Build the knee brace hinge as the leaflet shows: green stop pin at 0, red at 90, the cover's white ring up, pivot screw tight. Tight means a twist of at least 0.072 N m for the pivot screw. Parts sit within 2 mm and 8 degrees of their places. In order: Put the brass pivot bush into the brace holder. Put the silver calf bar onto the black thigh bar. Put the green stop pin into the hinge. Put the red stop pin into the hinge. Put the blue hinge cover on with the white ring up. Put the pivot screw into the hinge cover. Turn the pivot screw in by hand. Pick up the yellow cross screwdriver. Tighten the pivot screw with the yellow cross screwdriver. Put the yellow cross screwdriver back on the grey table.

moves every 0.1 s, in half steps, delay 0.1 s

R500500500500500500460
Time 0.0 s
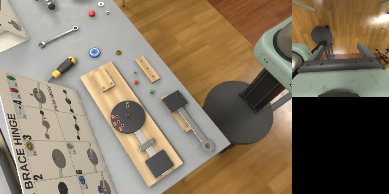C565 R546639448500600500444500583110e614544401

R493502495500500500460
R480506485500500500460
R462510472500500500462
R447516462500502500500
R434520454500504500500
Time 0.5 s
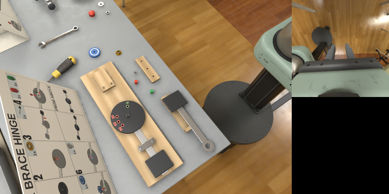C565 R540640444500600500444500583032e611545401

R425522447500508500500
R422524442500512500500
R420524442500514500500
R419526444500516502500
R421528444500520502500
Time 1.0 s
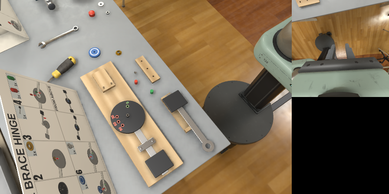C565 R518647429501600500453500588032e597549402

R423528444500524500500
R423530444500524500500
R423534444500526502500
R423538444500528502500
R425540447500530500500
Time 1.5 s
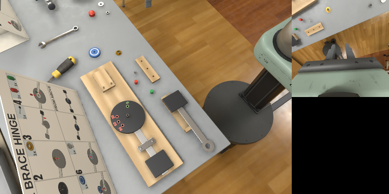C565 R499654415500600500472500596032e580558399

R427544449500530500500
R431550449500530502500
R432558452500530502500
R440564457500526502500
R451570464500522502500
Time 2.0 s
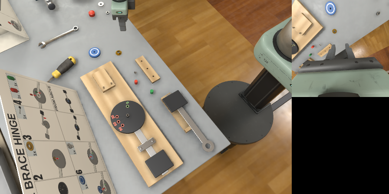C565 R477669400501600500503500600032e562574392

R463568474500516502500
R476564484500508500500
R487552492
R494540497500502502500
R498524500
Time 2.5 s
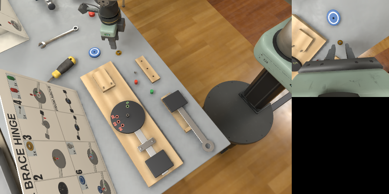C565 R470686395500600500514500599032e551588389

hold
hold
hold
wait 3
R508512497500508500500
R515526496500516498500
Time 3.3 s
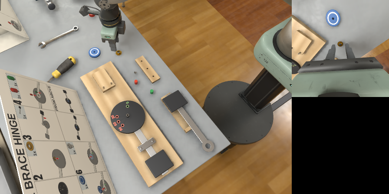C565 R470688395500600500514500599032e551589389

R513534496502514498500
R506536499502508500500
R504532499500504500500
R500524500
R500512500
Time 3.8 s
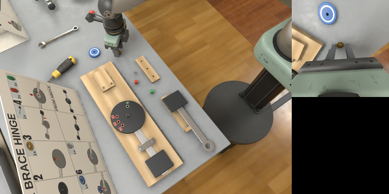C565 R472697394501600500524499597032e549591387

R500504500
hold
hold
R500500500500500500468
hold
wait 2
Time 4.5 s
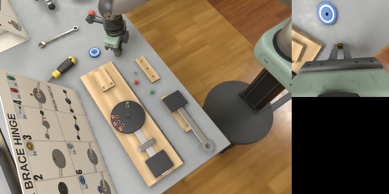C565 R472698394500600500524500597015e549592387

hold
hold
R501484496
R501466490
R506452473
R509446453
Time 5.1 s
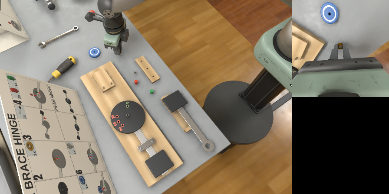C565 R472693392500600500524500597015e550590386

R512448429500502500500
R517456414
R516466403500502500500
R516476401500502500500
R519486400500502498500
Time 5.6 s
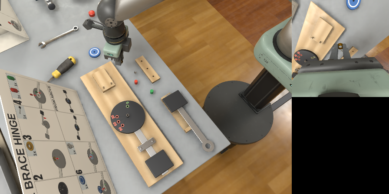C565 R476681370500600500526500597015e556582376

R519490400498502498500
R517494397498504500500
R517500399
R518506404500502500500
R515512409
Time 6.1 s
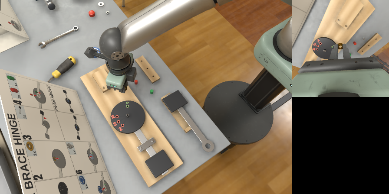C565 R481680342501600500528500596015e560581363

R513518423500502500500
R511520439
R508522459
R506524475
R501516490
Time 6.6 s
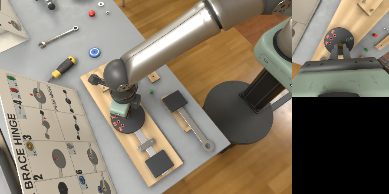C565 R484685325501600500529500596015e560586353

hold
hold
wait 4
R500502500
R500504500
R500508500500502500500
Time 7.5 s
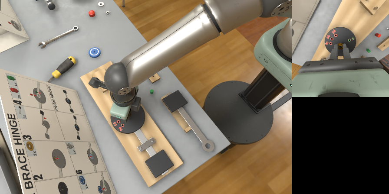C565 R484687325501600500529500596015e560587352

R500510500
R500508498
R500508500
R500508500
R500512500
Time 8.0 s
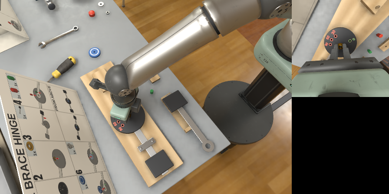C565 R484688325501600500530500595015e559588352

R500500500
hold
hold
hold
hold
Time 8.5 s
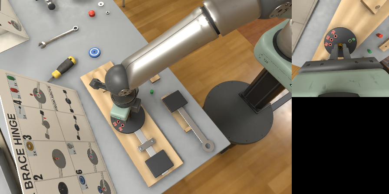C565 R484688325501600500530500595015e559588352

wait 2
R500502500
R498504500
hold
R496504501
R498504500
R500504500
hold
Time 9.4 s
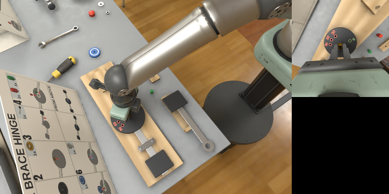C565 R484688325501600500530500595015e559589352

R502504498
hold
R502500498
hold
hold
R500500500
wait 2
R500502498
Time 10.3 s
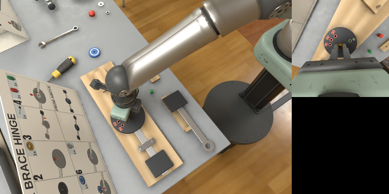C565 R484689325501600500530500595015e559588352

R500504498
R501506496
R501508496
R500508498
R498508498
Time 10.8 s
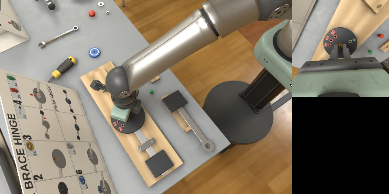C565 R484690325501600500530499595015e559589351

R500506498
R501504496
hold
hold
R500500500
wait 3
R500500500500500500514
R500500500500500500509
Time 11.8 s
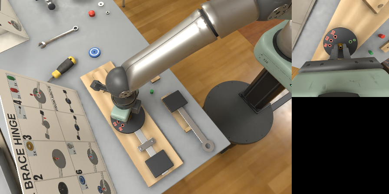C565 R484691325501600500530500595015e559589352

hold
hold
R500496498
R507482497
R519468493500504500500
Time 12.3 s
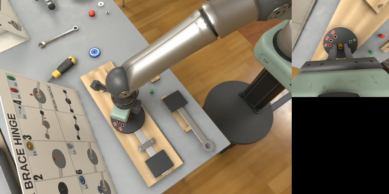C565 R484690324501600500530500595024e559589352

R542460488500512500500
R565460483500520500500
R584466480500528500500
R594476477500534500500
R599484476502536500500
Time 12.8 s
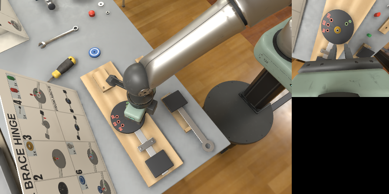C565 R498681321500600500544500590024e570576350

R598490478502536500500
R599498476500536500500
R597502476500534498500
R592508477500534498500
R584514478500530500500
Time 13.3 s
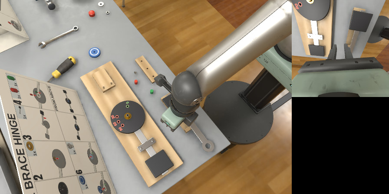C565 R525679314500600500571500570024e588564346

R571518484500524500500
R557522486500518500500
R536526491500510500500
R519522495500504498500
R508512499
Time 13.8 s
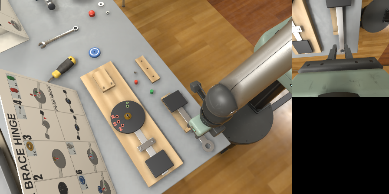C565 R543684309499600500584501554024e597561342

R502504500500500500500
R500500500
hold
hold
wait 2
R497512504500500500507
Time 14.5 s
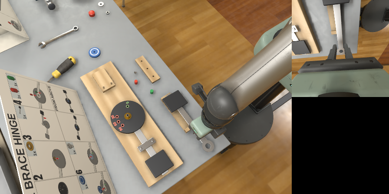C565 R544686309500600500585500553024e597562342

R495524505
R495532505500498500500
R497534504
R500530502
R500522500
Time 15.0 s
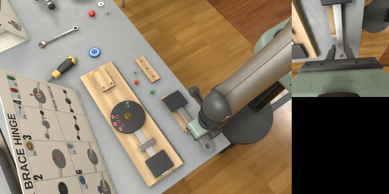C565 R543692310500600500584500554031e594564340

R500512500
hold
hold
hold
R500500500500500500469
hold
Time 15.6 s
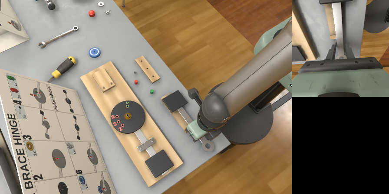C565 R543695310500600500584500554030e592566339

hold
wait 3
R496484501
R489468504
R472456512
R451450517
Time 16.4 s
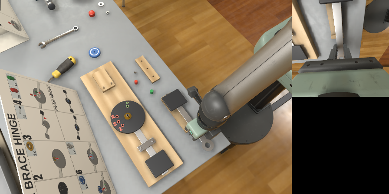C565 R542692311500600500584500554019e593565340

R430456524
R415464530
R408474533
R406482535
R406488535500498500500
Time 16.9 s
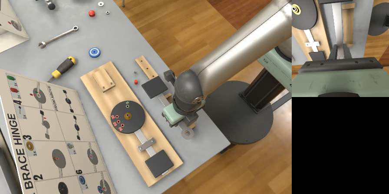C565 R522681318500600500584500554019e587565345

R406494535
R404498534
R404504533502500502500
R411508531502498502500
R417514530
